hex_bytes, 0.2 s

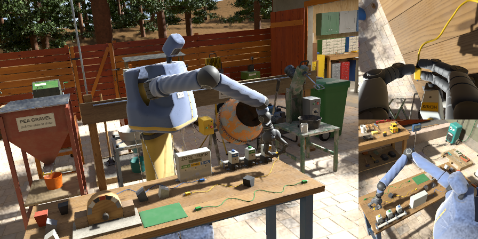R 545 758 1809, 28 96 -3, -95 28 11, 7, tips 0 -17 158, 15 9 159, -15 15 159. Base. Camera 852, -2 25 97, 100 9 0

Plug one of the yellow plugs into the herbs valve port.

73786283166977F605FFF800800800800800800800800800800800800
